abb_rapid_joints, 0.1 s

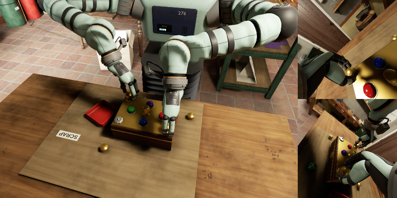R joints 101 64 -83 110 108 -54 27, 505 -78 113, 0 -2 -100, 54 84 -2, 28, tips 13 19 104, 20 60 105, 5 59 105. L joints 108 45 -88 91 93 -89 112, 605 74 113, 0 -1 -100, -98 -20 1, 27, tips 13 -20 104, 20 -60 105, 5 -59 105. Torso joints 210. Base. Camera 947 119 558, -68 -20 -70, -26 97 -2
T_ROB_R: MoveAbsJ [101.2,64.0,-83.0,109.8,107.5,-54.2,26.9], vmax, fine, tool0;
T_ROB_R: g_MoveTo 28.1;
T_ROB_R: Set_thumb [12.7,18.8,104.1];
T_ROB_R: Set_index [20.2,59.6,105.2];
T_ROB_R: Set_middle [5.4,59.4,105.1];
T_ROB_L: MoveAbsJ [107.8,44.8,-88.3,90.6,93.3,-88.6,112.5], vmax, fine, tool0;
T_ROB_L: g_MoveTo 26.8;
T_ROB_L: Set_thumb [13.1,-20.2,103.9];
T_ROB_L: Set_index [20.0,-59.8,105.5];
T_ROB_L: Set_middle [5.0,-59.3,105.0];
Set_torso [210.1];
Set_base [0.0,0.0,0.0];

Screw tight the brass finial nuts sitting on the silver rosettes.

T_ROB_R: MoveAbsJ [94.1,59.6,-73.9,98.0,133.1,-66.0,-13.9], vmax, fine, tool0;
T_ROB_R: g_MoveTo 28.5;
T_ROB_R: Set_thumb [12.9,18.7,104.0];
T_ROB_R: Set_index [20.2,59.8,105.2];
T_ROB_R: Set_middle [5.4,59.3,105.1];
T_ROB_L: MoveAbsJ [114.2,35.2,-96.2,79.8,108.9,-104.3,141.4], vmax, fine, tool0;
T_ROB_L: g_MoveTo 27.7;
T_ROB_L: Set_thumb [13.2,-19.0,104.8];
T_ROB_L: Set_index [20.0,-59.9,105.4];
T_ROB_L: Set_middle [5.0,-59.8,105.0];
Set_base [0.1,0.0,0.0];
